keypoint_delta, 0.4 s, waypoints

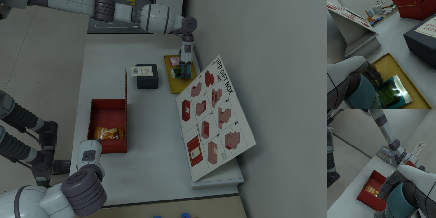R -176 759 374, -3 97 26, -8 -26 96, 32, tips 21 32 153, 30 84 154, 6 84 154. L 182 928 1043, 0 100 0, -12 0 99, 74, tips 22 -11 153, 30 -105 154, 6 -105 154. Base. Camera 953, 6 77 63, 100 -8 0

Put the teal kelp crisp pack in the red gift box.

R500500500t500500500i500499500 L500500500502500484498500516t500492500i500509500m500508500 B500500500
